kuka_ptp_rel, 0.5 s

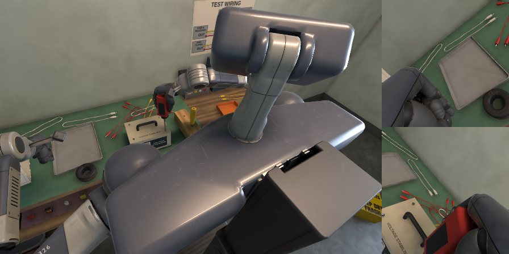R joints 28 88 -74 115 60 -79 63, 440 15 261, 6 15 -99, 90 42 12, 35, tips 1 15 122, 20 62 126, 6 68 127, -13 57 122, -28 56 109. L joints 105 88 -80 109 89 -63 5, 395 438 219, 0 0 -100, -100 1 0, 0, tips 21 -44 80, 18 -47 124, 6 -43 74, -10 -40 66, -22 -39 59. Torso joints 527. Base. Camera -118 230 789, 57 -38 -73, -48 -87 8

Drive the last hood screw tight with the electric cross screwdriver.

R: PTP_REL {A1 0.26, A2 0.27, A3 1.06, A4 -0.36, A5 1.46, A6 0.41, A7 -2.11}
R: GRIP(19.7)
R: SET_thumb({thumb_x 4.8, thumb_y 0.6, thumb_z 0.6})
R: SET_ring({ring_x 0.3, ring_y -0.7, ring_z -1.0})
L: PTP_REL {A1 0.12, A2 -0.05, A3 -0.03, A4 0.11, A5 -0.03, A6 0.04, A7 -0.02}
